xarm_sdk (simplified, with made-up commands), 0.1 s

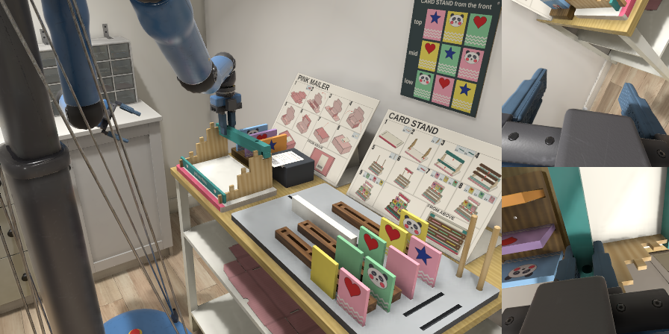R 523 144 135, -2 -7 -100, -98 18 0, 21. L 300 412 130, 71 -49 -50, -63 -14 -77, 94. Base. Camera -318 -932 666, 59 67 -44, 75 -66 -1
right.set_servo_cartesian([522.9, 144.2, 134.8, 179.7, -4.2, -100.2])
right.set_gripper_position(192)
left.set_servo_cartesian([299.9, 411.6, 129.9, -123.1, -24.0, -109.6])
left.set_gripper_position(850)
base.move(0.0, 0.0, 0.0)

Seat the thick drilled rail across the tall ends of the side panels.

right.set_servo_cartesian([522.3, 145.7, 132.3, 180.3, -4.2, -99.9])
right.set_gripper_position(103)
left.set_servo_cartesian([299.7, 411.9, 129.7, -123.1, -24.0, -109.6])
base.move(0.0, 0.1, 0.0)
